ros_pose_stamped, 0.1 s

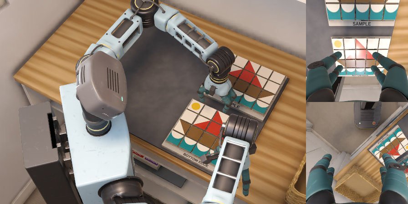R 372 -175 335, 0 0 -100, 0 100 0, 112, tips 19 -66 131, 19 66 131, -19 66 131, -19 -66 131. L 457 167 156, 1 0 -100, 70 -72 1, 69, tips 18 42 130, 19 -43 131, -19 -43 131, -19 43 131. Base. Camera 76 -668 1509, 10 54 -83, 97 -24 -4
right_pose: {position: {x: 0.3717, y: -0.1750, z: 0.3349}, orientation: {x: 0.000, y: -1.000, z: -0.001, w: 0.002}}
right_gripper: {position: 0.1117}
right_thumb: {thumb_x: 0.0186, thumb_y: -0.0658, thumb_z: 0.1312}
right_index: {index_x: 0.0186, index_y: 0.0657, index_z: 0.1312}
right_middle: {middle_x: -0.0186, middle_y: 0.0657, middle_z: 0.1312}
right_ring: {ring_x: -0.0186, ring_y: -0.0657, ring_z: 0.1312}
left_pose: {position: {x: 0.4566, y: 0.1665, z: 0.1557}, orientation: {x: 0.927, y: 0.375, z: 0.006, w: 0.004}}
left_gripper: {position: 0.0688}
left_thumb: {thumb_x: 0.0185, thumb_y: 0.0424, thumb_z: 0.1303}
left_index: {index_x: 0.0186, index_y: -0.0425, index_z: 0.1307}
left_middle: {middle_x: -0.0186, middle_y: -0.0430, middle_z: 0.1308}
left_ring: {ring_x: -0.0186, ring_y: 0.0432, ring_z: 0.1306}
base: {forward: 0.0000, left: 0.0000, turn_left: 0.000}

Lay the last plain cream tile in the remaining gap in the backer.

right_pose: {position: {x: 0.3717, y: -0.1751, z: 0.3349}, orientation: {x: 0.000, y: -1.000, z: 0.000, w: 0.001}}
left_pose: {position: {x: 0.4161, y: 0.2376, z: 0.1633}, orientation: {x: 0.927, y: 0.375, z: 0.001, w: -0.002}}
left_gripper: {position: 0.0691}
left_thumb: {thumb_x: 0.0185, thumb_y: 0.0426, thumb_z: 0.1303}
left_index: {index_x: 0.0186, index_y: -0.0429, index_z: 0.1307}
left_middle: {middle_x: -0.0186, middle_y: -0.0435, middle_z: 0.1308}
left_ring: {ring_x: -0.0186, ring_y: 0.0435, ring_z: 0.1306}
base: {forward: 0.0000, left: -0.0002, turn_left: 0.000}
